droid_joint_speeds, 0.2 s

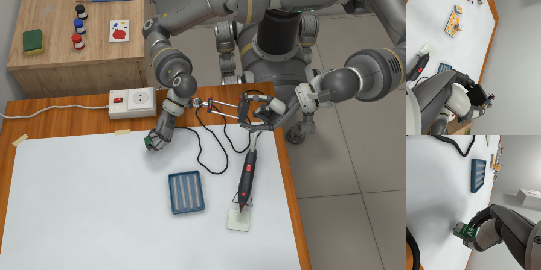R joints 19 54 18 128 7 -74 -3, 598 -503 47, 7 -78 -62, 99 12 -3, 22, tips 13 21 105, 20 56 106, 5 56 106, -9 36 47, -18 35 43. L joints 140 6 -79 68 124 -38 113, 746 -253 393, -24 -95 21, -50 30 81, 38, tips 12 -15 104, 20 -65 105, 5 -65 105, -9 -36 47, -18 -35 43. Torso joints 81. Camera 1249 -363 1116, -53 2 -85, 7 100 -3

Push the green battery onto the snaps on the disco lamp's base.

[0.07, -0.08, -0.45, 0.04, -1.01, -0.07, 0.14, 0.92, 0.000, 0.000, 0.000, 0.000, 0.000, 0.000, 0.000, 0.000, 0.000, 0.000, 0.000, 0.000, 0.000, 0.000, 0.000, 0.00, 0.00, 0.00, -0.01, 0.00, 0.00, 0.00, 0.71, 0.005, -0.001, 0.002, 0.000, 0.000, 0.000, 0.005, 0.001, 0.001, 0.000, 0.000, 0.000, 0.000, 0.000, 0.000, 0.000]
